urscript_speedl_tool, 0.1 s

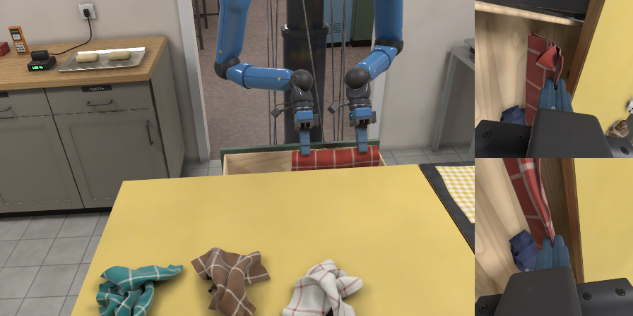R 163 724 1143, 0 82 -57, -1 -57 -82, 3. L 341 726 1143, 0 82 -57, -1 -57 -82, 3. Base. Camera 1547, -4 54 84, 100 7 0

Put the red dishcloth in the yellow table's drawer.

speedl(in_tool([0.002, -0.064, 0.097, 0.00, 0.00, 0.00]), a=5) # right
rq_move(255) # right
speedl(in_tool([-0.002, -0.049, 0.091, 0.00, 0.00, 0.00]), a=5) # left
rq_move(255) # left
set_base([0.000, 0.000, 0.00])
